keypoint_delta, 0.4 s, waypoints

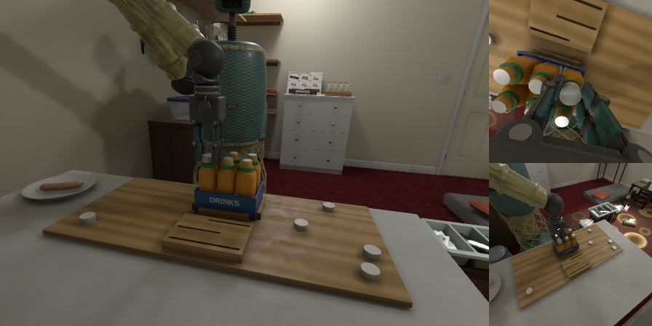R -90 192 642, 0 100 0, -97 0 23, 31. Camera 373, 1 32 95, 100 -3 0

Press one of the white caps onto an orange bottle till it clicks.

R499517501470500506531499492
